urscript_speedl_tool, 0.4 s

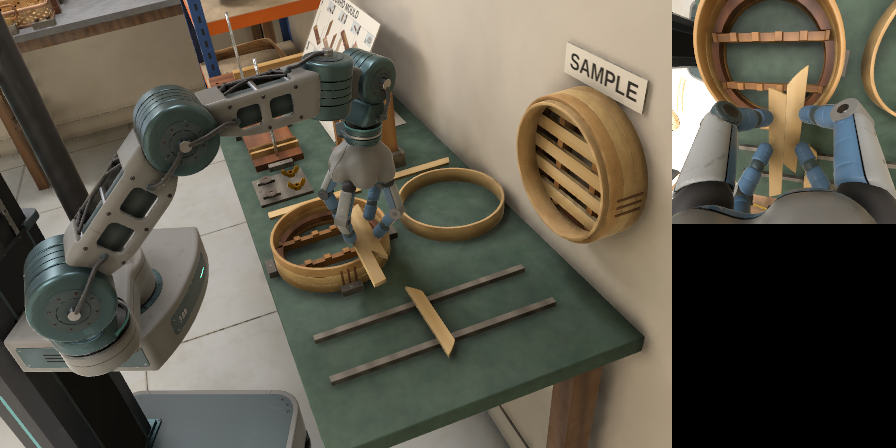R -49 609 812, -15 99 -5, 89 11 -45, 48, tips 0 -32 156, 39 0 156, 0 35 157, -35 0 157. Base. Camera 720, -9 59 80, 99 15 0

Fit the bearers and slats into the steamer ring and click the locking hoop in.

speedl(in_tool([-0.017, -0.215, 0.038, 0.12, -0.10, 0.02]), a=5)
rq_move(202)
set_thumb([0.000, 0.000, 0.000])
set_index([0.000, 0.000, 0.000])
set_middle([0.000, 0.000, 0.000])
set_ring([0.000, 0.000, 0.000])
set_base([0.000, 0.000, 0.000])
